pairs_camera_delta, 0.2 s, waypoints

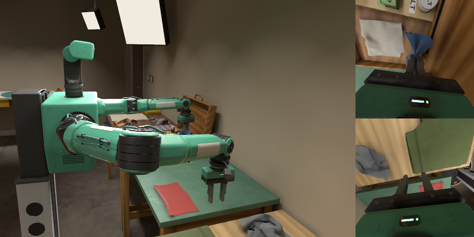R 141 293 968, -4 97 24, -95 4 -32, 36. L 60 94 1828, 3 97 26, 93 -12 34, 5. Base. Camera 648, 3 -97 -24

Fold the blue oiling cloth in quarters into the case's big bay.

R: position x=+0 y=+0 z=+0 | L: position x=-9 y=+7 z=-2 rotation rx=+0.8 ry=+0.3 rz=-1.4 grip=-3 | base forward=+0 left=+0 turn_left=+0.0
